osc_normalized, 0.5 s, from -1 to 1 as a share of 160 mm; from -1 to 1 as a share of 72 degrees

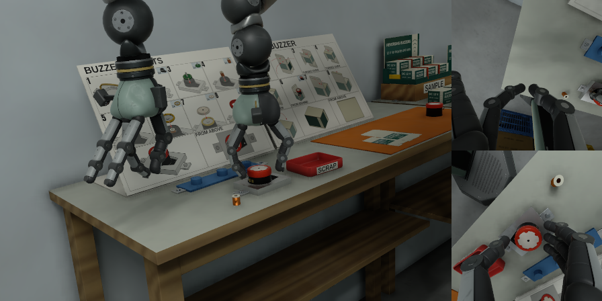R 439 -9 45, 0 1 -100, 80 61 0, 58, tips 0 -39 145, 23 37 147, 0 37 147, -23 37 147. L 506 225 105, -1 -1 -100, 0 -100 1, 4, tips 0 12 145, 23 -103 129, 0 -10 147, -23 -103 129. Base. Camera -58 764 318, 58 -78 -25, -81 -58 -9

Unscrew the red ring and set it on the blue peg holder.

[0.006, -0.007, -0.006, 0.000, 0.000, 0.000, 0.08, 0.000, 0.000, 0.000, 0.000, 0.000, 0.000, 0.000, 0.000, 0.000, 0.000, 0.000, 0.000, 0.000, 0.000, 0.000, 0.000, 0.000, 0.000, 0.93, 0.000, 0.000, 0.000, 0.000, 0.000, 0.000, 0.000, 0.000, 0.000, 0.000, 0.000, 0.000, 0.000, 0.000, 0.000]
